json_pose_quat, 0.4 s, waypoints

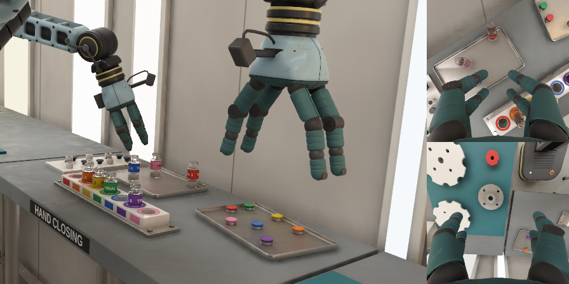R 315 -495 213, 0 0 -100, 0 100 0, 112, tips 19 -66 131, 19 66 131, -19 66 131, -19 -66 131. L 537 72 113, 32 -25 -91, -61 -79 0, 32, tips 19 24 131, 19 -24 131, -19 -24 131, -19 24 131. Base. Camera -165 -859 332, 70 69 -18, 71 -70 7
{"right": {"position": [0.315, -0.495, 0.213], "rotation": [0.001, 0.000, -1.000, -0.001], "gripper": 0.112, "thumb": [0.019, -0.066, 0.131], "index": [0.019, 0.066, 0.131], "middle": [-0.019, 0.066, 0.131], "ring": [-0.019, -0.066, 0.131]}, "left": {"position": [0.537, 0.072, 0.113], "rotation": [0.068, 0.926, -0.316, 0.196], "gripper": 0.032, "thumb": [0.019, 0.024, 0.131], "index": [0.019, -0.024, 0.131], "middle": [-0.019, -0.024, 0.131], "ring": [-0.019, 0.024, 0.131]}, "base": [0.000, 0.000, 0.000]}

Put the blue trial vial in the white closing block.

{"right": {"position": [0.315, -0.495, 0.214], "rotation": [0.001, 0.000, -1.000, 0.000]}, "left": {"position": [0.582, 0.111, 0.093], "rotation": [0.072, 0.922, -0.315, 0.213]}}
